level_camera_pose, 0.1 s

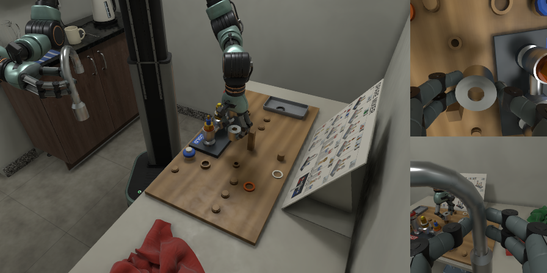R -353 350 640, 97 17 -18, -19 0 -98, 13, tips 0 -15 144, 12 15 145, -12 14 145. L 77 600 754, 0 100 -1, -74 1 67, 34, tips 0 25 144, 12 -26 146, -12 -26 146. Base. Camera 717, -2 64 77, 100 3 0
R412587410597517482481500402013t500500500i500500500m500500500 L519650439500600499426501567034t500500500i500500500m500500500 B500500500

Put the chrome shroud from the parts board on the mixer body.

R412587410597517482481500402000t500531482i500471484m500470484 L514638441500600499422501563019t500463480i500531487m500531487
